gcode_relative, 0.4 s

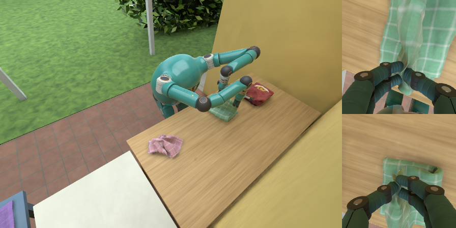R 485 136 920, -1 16 -99, 24 -96 -16, 0, tips 0 -9 145, 12 3 147, -12 4 146. L 346 126 919, 1 15 -99, 24 -96 -14, 0, tips 0 14 144, 12 -1 145, -12 -1 145. Base. Camera 789 -766 1763, -49 43 -76, 64 77 2

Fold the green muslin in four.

T1 G91 G1 X-0.6 Y-35.5 Z15.0 A1.1 B0.1 C0.0 S0.4
T2 G91 G1 X-1.0 Y-36.5 Z15.0 A1.1 B-0.1 C0.0 S0.0
